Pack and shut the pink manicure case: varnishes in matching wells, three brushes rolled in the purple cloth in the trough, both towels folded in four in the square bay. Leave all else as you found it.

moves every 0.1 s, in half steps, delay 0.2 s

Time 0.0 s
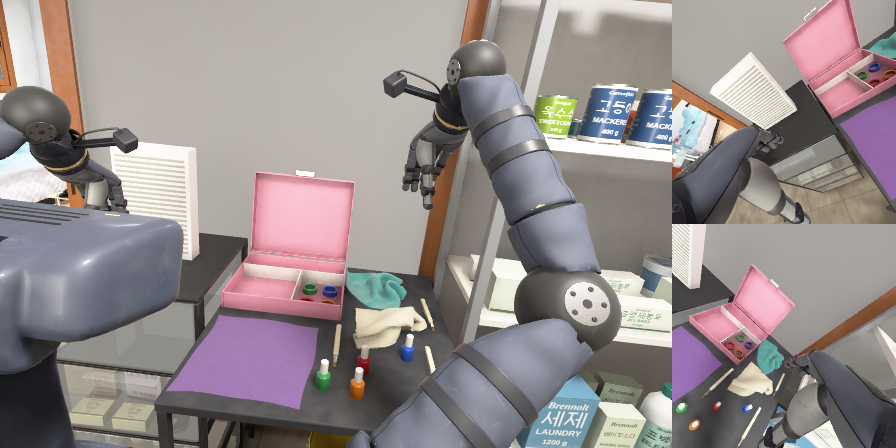C519 R540538408500600500492500600096t515488623i521606624m504606625r487607622l472604602e565548335 L406566402500600500508500400096t515512623i521394624m504394625r487393622l472396602e344552343

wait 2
Ri501500500r500489501l500498501
Ri502500500m501500500r500458494l502476507
Ri502500500m502500500r502437467l506446496
Rm502500500r503450447l507439468
Rr502477457l505462455
Rl501489465
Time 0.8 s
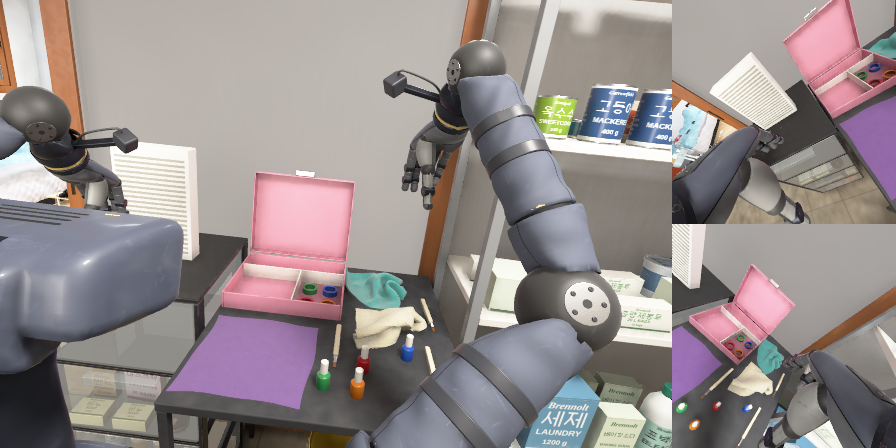C519 R540538408500600500492500600096t515488623i523605624m505606625r488550602l476562605e565548335 L406566402500600500508500400096t515512623i521394624m504394625r487393622l472396602e344552343

Rl500500486
Rt500501500i501498501m500499500r500501495l500501494
R493516497t500509501i500488501m500491500
R481540494500502500500t500511501i500486501m500488500
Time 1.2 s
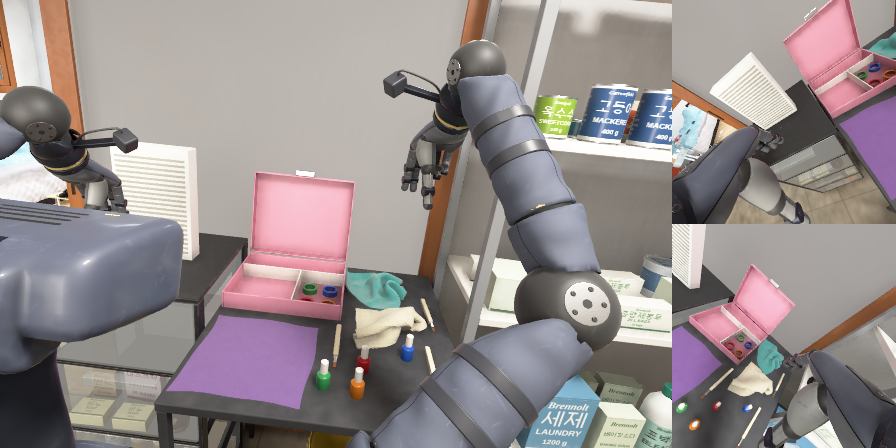C519 R540538408500600500492500600096t515488623i523606624m506606625r490539570l478538563e565548335 L406566402500600500508500400096t515512623i521394624m504394625r487393622l472396602e344552343

R470564489500504500500t500514501i500489500m500488500
R462582488500504500500t500512500i500490499m500488500
R458590486500504500500t500513500i500489500m500488500
R455592485500506500500t500513500i500488500m500488500
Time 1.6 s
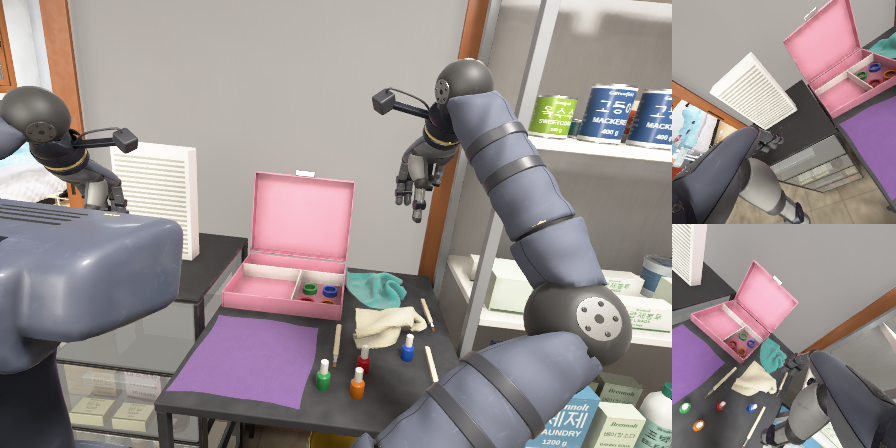C519 R535549406500600500494500600076t515501624i523591626m506593625r490540566l478539560e571555333 L406566402500600500508500400096t515512623i521394624m504394625r487393622l472396602e344552343

R455592485498506501500t500511500i500495500m500488500
R457592484498506501500t500503500i500495500m500495500
R458590486t500502500i500496500m500496500
R456592487501504502500t500502500i500498500l501500499
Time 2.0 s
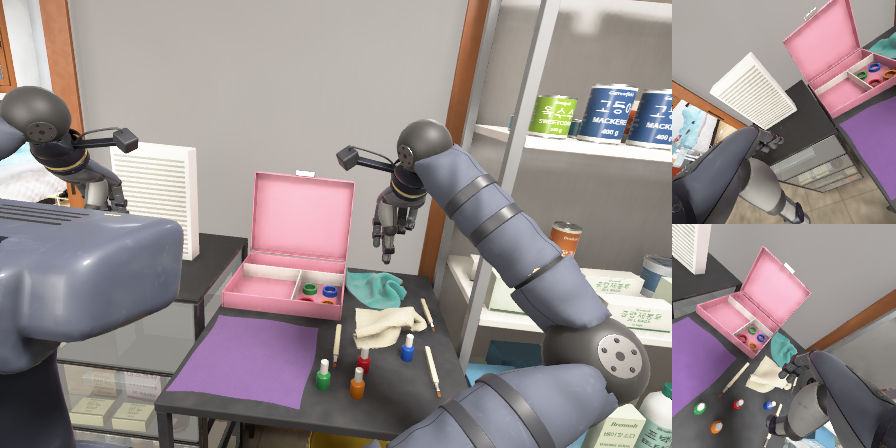C519 R526569403500600500498500600047t515516624i523579625m506578625r490540566l478539560e577564332 L406566402500600500508500400096t515512623i521394624m504394625r487393622l472396602e344552343

R455592485500506500500t501516497i500493499m500491498r500500498l501500498
R457592484498506501500t500504500i500497500m500497500r500500499l500500499
R458590486498504501500t501513497i500492499m500493498r500500498l500500498e503512508
R458592486500504500500t499493501i500503500m500504501r500500501l500500501e498506511
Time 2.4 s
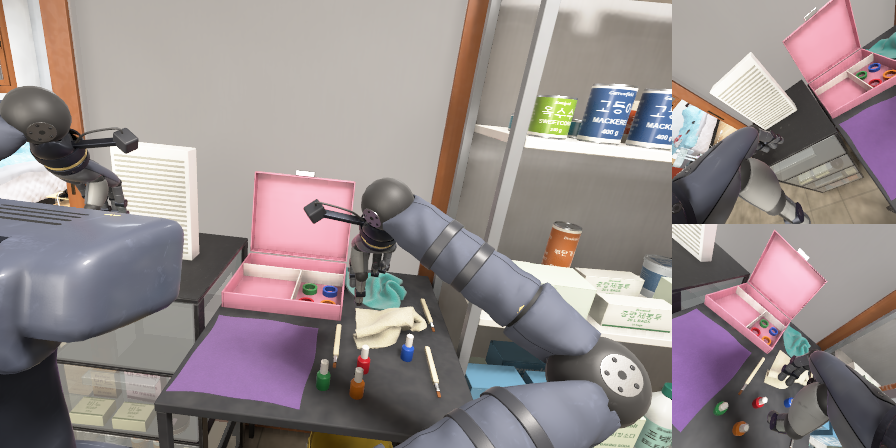C519 R516589400501600500502500600033t516524623i523573625m506572624r490540565l479539559e579570334 L406566402500600500508500400096t515512623i521394624m504394625r487393622l472396602e344552343

R461584486500504500500e494502516
R466570490500504500500i500505501
R478544493
R490518497
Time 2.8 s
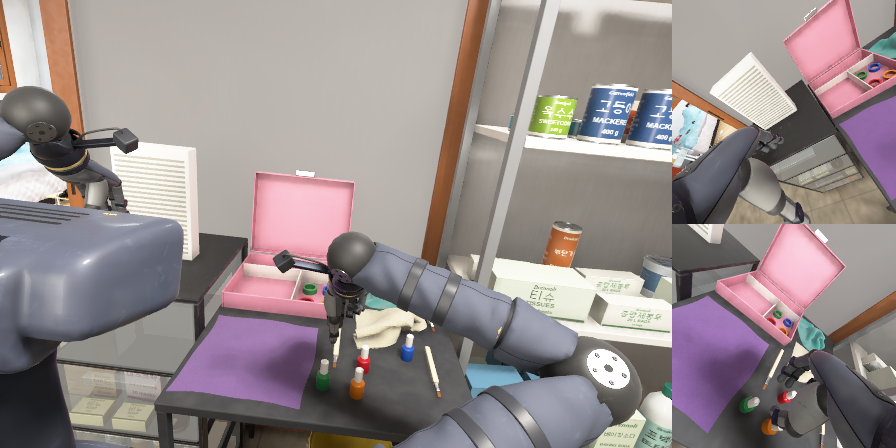C519 R508608397500600500506500600039t515520624i523574625m506574625r490540566l479539559e578570337 L406565402500600500508500400096t515512623i521394624m504394625r487393622l472396602e343552343

R499502498
hold
Rt500501500i500499500m500499500
R500508500t500505500i500494500m500495500
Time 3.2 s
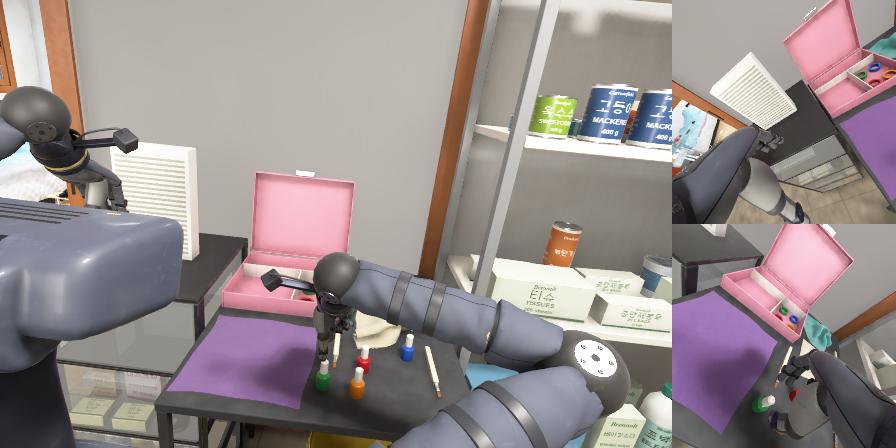C519 R506612396500600500506500600041t515519624i523575626m506575625r490540566l479539560e578570338 L406566402500600500508500400096t515512623i521394624m504394625r487393622l472396602e343552343

R502522499
R502532499t500504500i500495500m500495500
R502538499t500501500m500499500
R502538499t501509499i500495499m500495499r500500499l500500499
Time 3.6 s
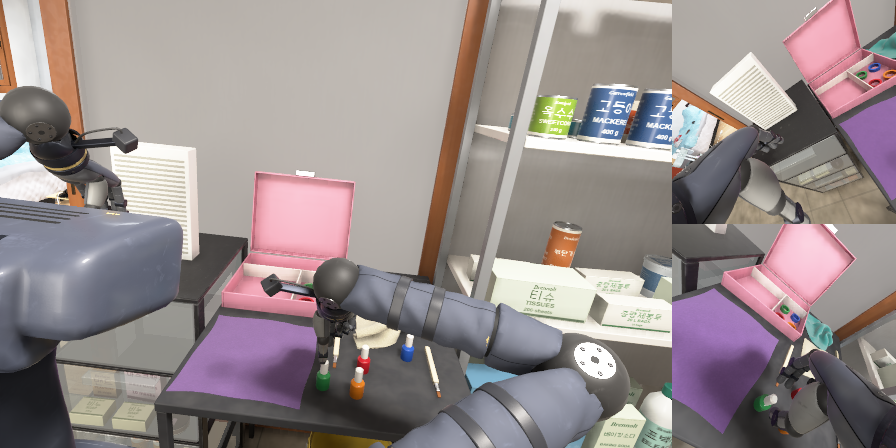C519 R506616396500600500506500600031t515523624i523569626m506570625r490540566l479539560e578572338 L406566402500600500508500400096t515512623i521394624m504394625r487393622l472396602e343552343

R500536497t500502500i500499500m500499500r500500501l501500500
R502524499t501507499i500496499m500496499r500500499l500500499
Rt500497500i500502500m500501500r500500501l500500501
hold
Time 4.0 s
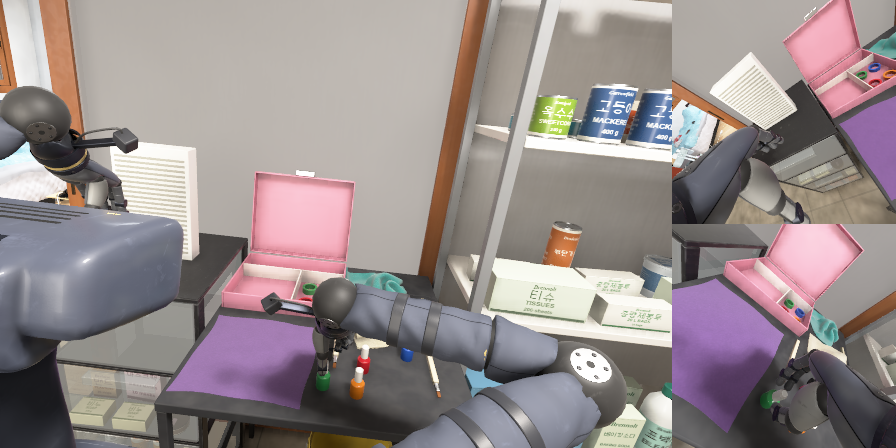C519 R506623396500600500506500600024t515528624i523566625m506567625r490540566l479539559e579575339 L406566402500600500508500400096t515512623i521394624m504394625r487393622l472396602e343552343

Rt499496501
hold
Rt500504500i500496500m500496500
Rt500506500
Ri500496500m500496500
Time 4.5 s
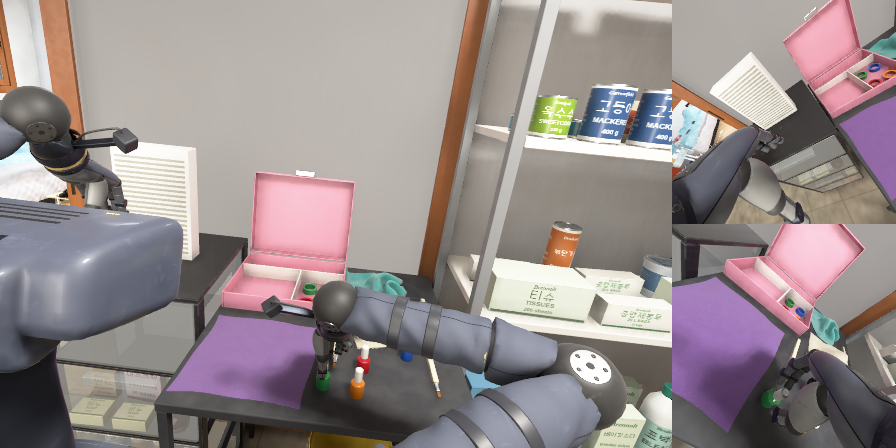C519 R506623396500600500506500600028t515525624i523568625m506568625r490540567l478539560e579575339 L406566402500600500508500400096t515512623i521394624m504394625r487393622l472396602e343552343

Rt500504500i500496500m500496500
Rt500504500i500496500m500496500
Rt500504500i500496500m500496500
Rt500504500i500495500m500496500
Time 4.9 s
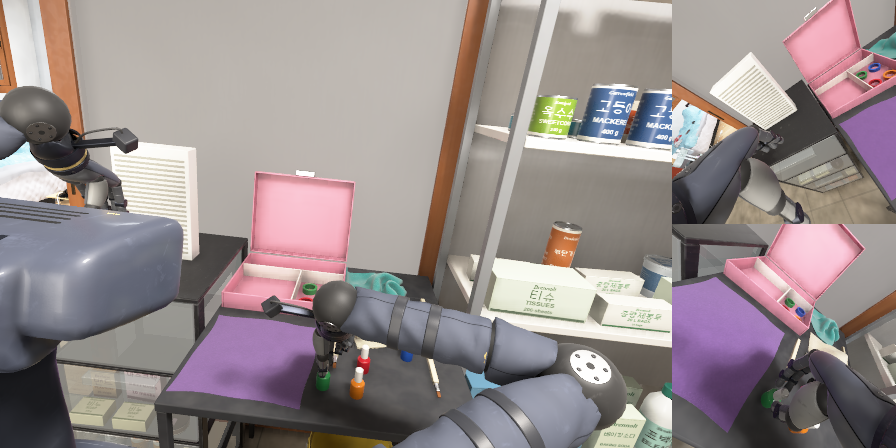C519 R506623396500600500506500600016t515531624i524562625m506562625r490540567l478539560e579575339 L406566402500600500508500400096t515512623i521394624m504394625r487393622l472396602e343552343

Rt500504500i500495500m500496500
Rt500499500i500495500m500501500
Ri500495500
Rt500505498i500499499m500497499r500500499l501500499
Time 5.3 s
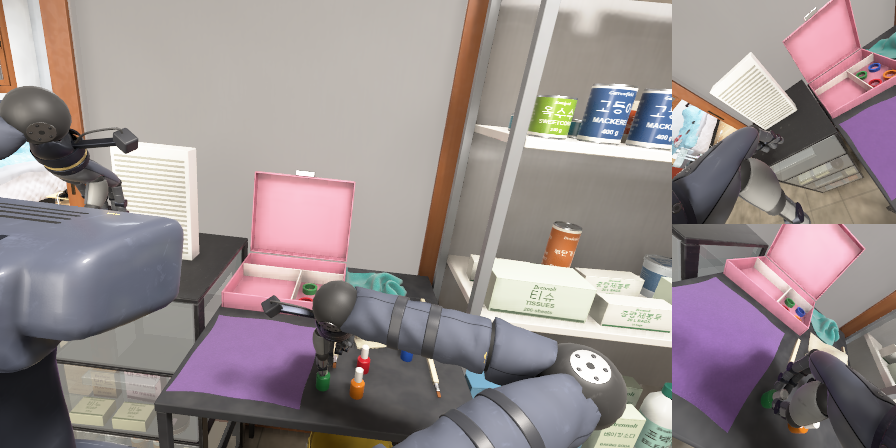C519 R506623396500600500506500600009t515534625i524557626m506559626r490540567l478539560e579575339 L406566402500600500508500400096t515512623i521394624m504394625r487393622l472396602e343552343

Rt501511497i499497498m500494498r500500497l501500497
hold
Ri499497499r500500497l501500497
Rt500509498m500494498r500500497l501500497
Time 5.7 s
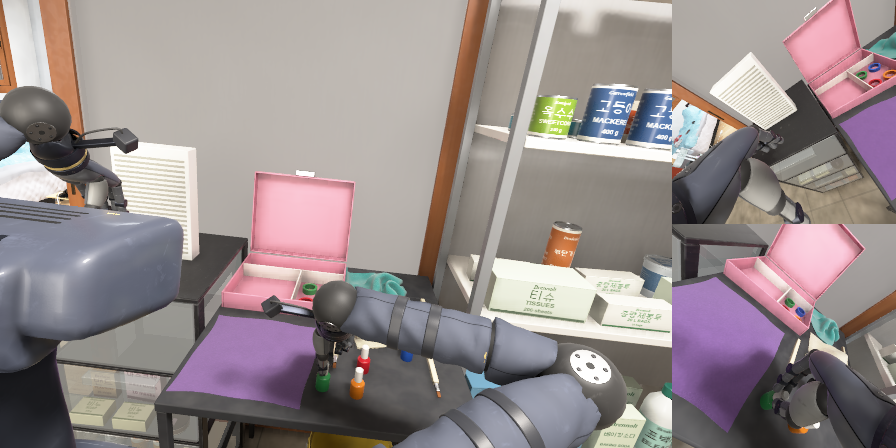C519 R506623396500600500506500600006t515536624i524555625m506559625r490540565l479539558e579575339 L406566402500600500508500400096t515512623i521394624m504394625r487393622l472396602e343552343

Ri499496499r500500497
Rt500510497r500500497l500500498
Rm500493497r500500497l500500498
Rl500500498
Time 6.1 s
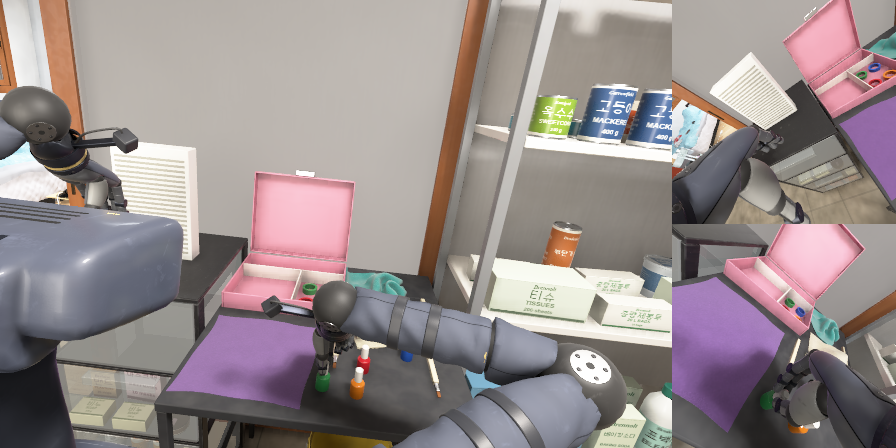C519 R506623396500600500506500600006t515536624i523555625m506560626r490540561l479539555e579575339 L406566402500600500508500400096t515512623i521394624m504394625r487393622l472396602e343552343

R500486500r500501497l500501498
R500462500
R498440504e493472493
R497430510m499493497r500501499l500501499
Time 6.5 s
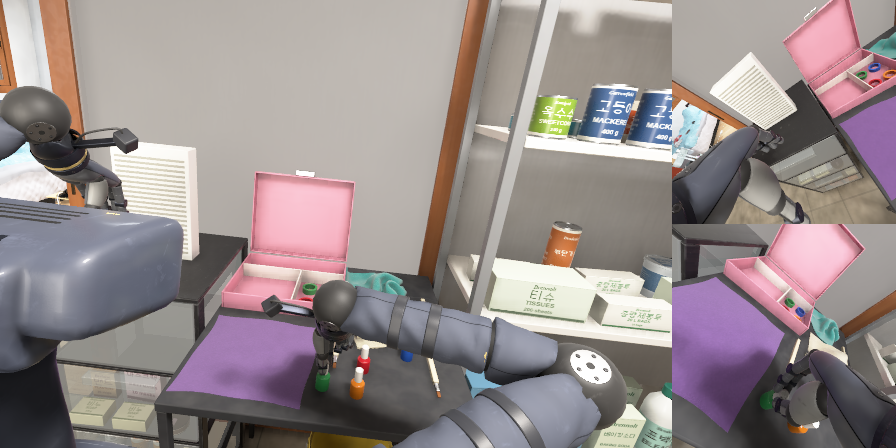C519 R506621396500600500506500600006t515536624i523555625m507560626r490540558l479540552e579574338 L406566403500600500508500400096t515512623i521394624m504394625r487393622l472396602e343552343

R495436531
R492454562
R488476584r499501499l500501499
R486492595e462474546
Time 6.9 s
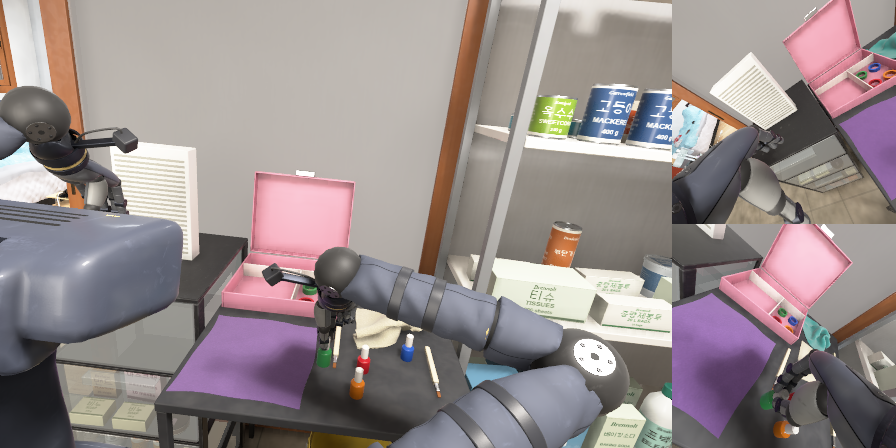C519 R505607401500600500506500600006t515536624i523555625m506559626r490541557l478541551e575567341 L406565402500600500508500400096t515512623i521394624m504394625r487393622l472396602e344552343

R486498598t500511496m500492496r499502499e459478549
R486500598t500513496i499496498m500491496e455484551
R486500598r500501500e454490552
R487500600e451494552
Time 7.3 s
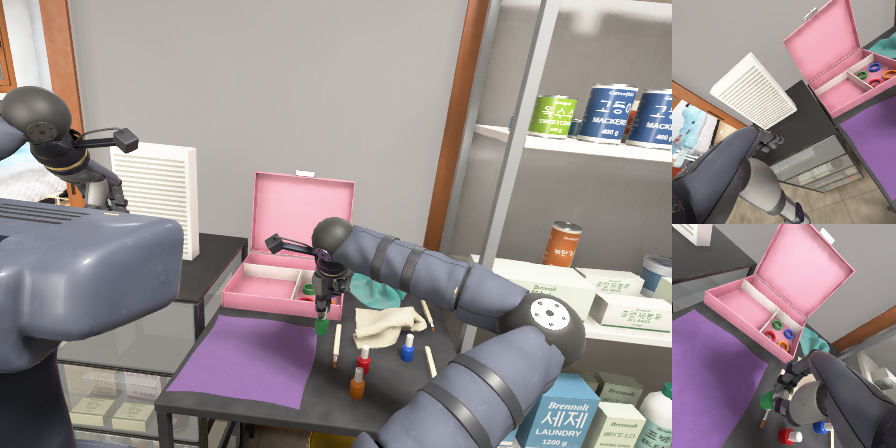C519 R502605421500600499506501600006t515536624i523555625m506559625r490543556l478542551e566563352 L406566402500600500508500400096t515512623i521394624m504394625r487393622l472396602e344552343

R486500598e448498551
R486502598e445502554
R486500598e440506554
R487500600e435510553
